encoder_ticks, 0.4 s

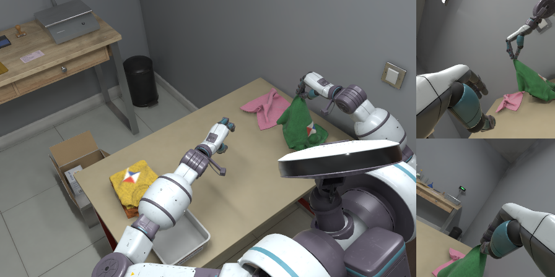R joints 18 49 33 131 38 -59 22, 630 -526 301, 61 -9 -79, 78 -11 62, 0, tips 19 46 154, 27 63 155, 6 59 154. L joints 91 35 -74 112 46 -18 24, 691 -174 225, 29 -62 -73, -31 66 -69, 56, tips 21 -20 153, 30 -96 155, 6 -96 155. Torso joints 438. Base. Camera -141 536 1307, 57 -42 -70, -63 -77 -5
2257,2604,2419,3536,2478,1378,2298,0,19,46,154,27,63,155,6,59,154,3078,2446,1201,3317,2576,1839,2318,56,21,-20,153,30,-96,155,6,-96,155,438,0,0,2048

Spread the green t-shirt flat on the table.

2316,2621,2378,3548,2445,1364,2337,0,25,77,142,29,43,147,7,52,150,3093,2458,1192,3321,2594,1838,2314,56,21,-20,153,30,-96,155,6,-96,155,438,0,0,2048
